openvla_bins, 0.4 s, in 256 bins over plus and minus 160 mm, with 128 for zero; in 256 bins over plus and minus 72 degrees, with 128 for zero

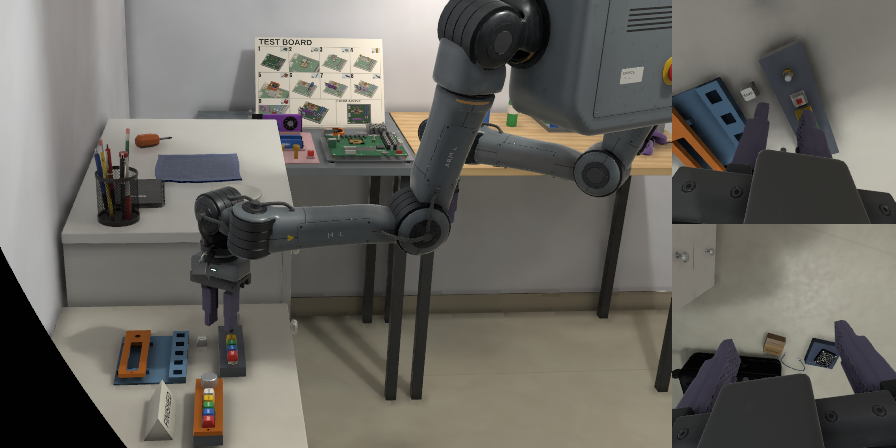R 213 -8 2090, -4 93 38, 85 -17 50, 94. L -204 169 1641, -4 93 37, 90 20 -39, 30. Base. Camera 1641, 4 -93 -37

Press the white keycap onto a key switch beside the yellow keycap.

128 128 128 128 128 128 255 110 130 139 125 191 153 81 128 128 128
